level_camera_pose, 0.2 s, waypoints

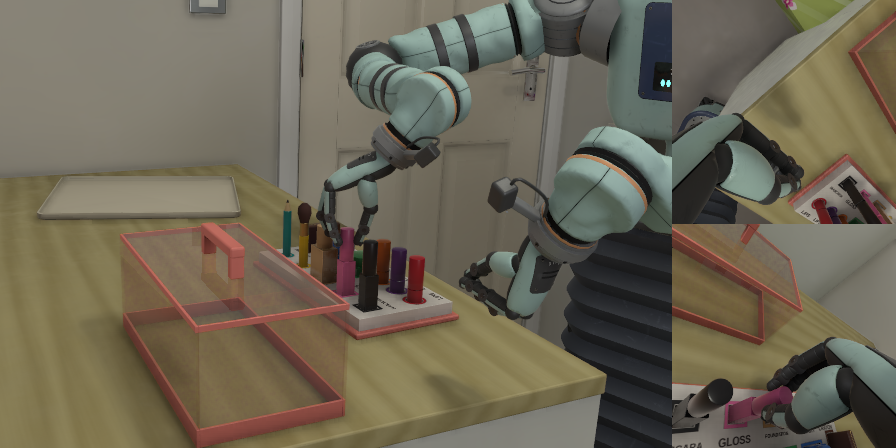R 26 293 991, 0 100 0, -99 0 15, 13, tips 12 26 105, 20 50 106, 5 53 106. L 151 279 787, -53 25 81, -16 -97 19, 0, tips 10 -34 104, 18 -38 104, 3 -42 105. Base. Camera 1195, 1 27 96, 100 -4 0
R506573498500600500401500515013t500500500i500500500m500500500 L538570447447525581484403519000t500500500i500500500m500500500 B500500500

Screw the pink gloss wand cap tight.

R506573498500600500401500510015t500498500i500502499m500502499 Lt501497499i500498500m500501499
